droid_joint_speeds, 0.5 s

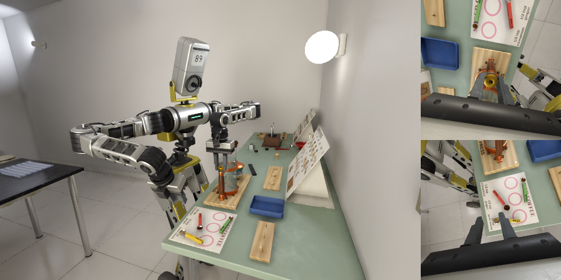R joints 100 88 -107 101 -60 85 -95, 336 -370 943, -13 49 -86, 97 26 1, 35. L joints 93 -6 -90 88 -87 90 -164, 341 -118 968, 0 1 -100, -98 -21 0, 26. Torso joints 405. Base. Camera 819 -798 1314, -59 76 -26, 80 60 -5

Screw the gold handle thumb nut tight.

[0.00, 0.00, 0.00, 0.00, 0.00, 0.00, 0.00, 0.68, 0.00, 0.00, 0.00, 0.00, 0.00, 0.00, -0.01, 0.63, 0.000, 0.000, 0.000, 0.000]
